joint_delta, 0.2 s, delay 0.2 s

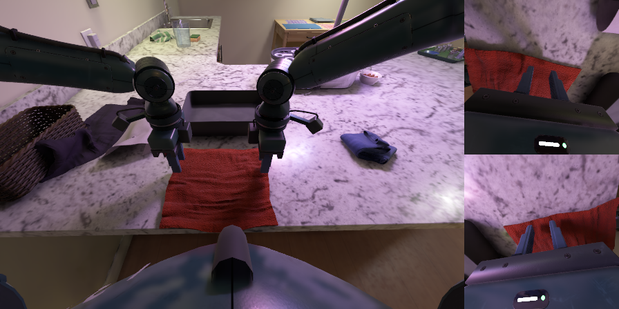R joints 129 17 -133 108 123 -57 158, 413 -81 948, 1 -1 -100, -100 2 -1, 32. L joints 119 35 -120 111 109 -72 156, 413 137 950, -1 1 -100, 100 -2 -1, 32. Torso joints 358. Base. Head 0 46. Camera 110 0 1287, 70 0 -72, 0 -100 0

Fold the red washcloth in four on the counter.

R507499495544482524531500 L502518491553478515541500 B500500500
